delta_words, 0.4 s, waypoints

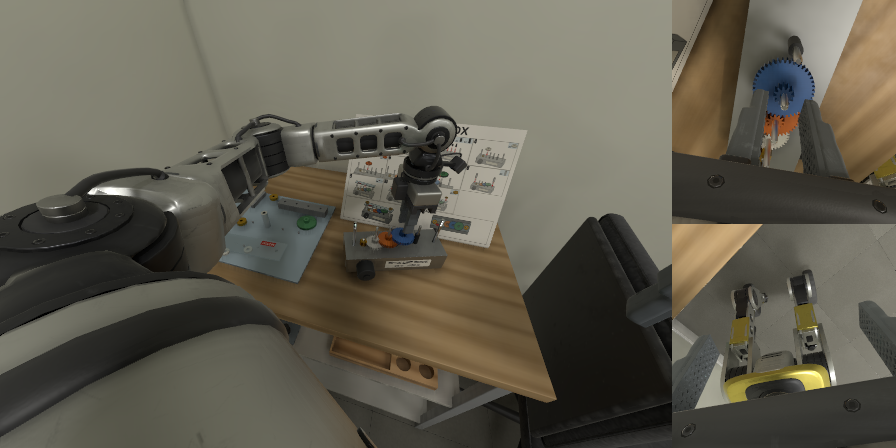R 254 142 30, 0 100 0, 71 0 -71, 110. L 160 347 376, 0 100 0, 8 0 -100, 26. Base. Head 45 43. Camera 466, 0 68 73, 100 0 0

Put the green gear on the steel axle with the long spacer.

L left 43 up 39 away 20 ccw 3 open 3 B500500500 E499500
